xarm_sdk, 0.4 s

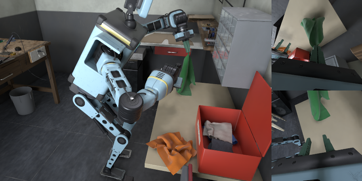R 416 -100 117, 11 65 -76, 99 -17 -1, 40. L 483 145 272, 35 -30 -89, 84 52 16, 1. Base. Camera 430 -1146 672, -19 85 -49, 97 22 0
right.set_servo_cartesian([416.1, -99.5, 116.6, -179.3, -40.8, 79.7])
right.set_gripper_position(311)
left.set_servo_cartesian([482.9, 144.8, 272.1, 169.7, 25.6, 117.2])
left.set_gripper_position(5)
base.move(0.0, 0.0, 0.0)

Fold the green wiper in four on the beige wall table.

right.set_servo_cartesian([438.7, -73.4, 107.0, -178.6, -54.0, 76.5])
left.set_servo_cartesian([486.8, 151.9, 286.1, 174.1, 26.5, 128.4])
left.set_gripper_position(15)
base.move(-0.2, -0.1, 0.0)
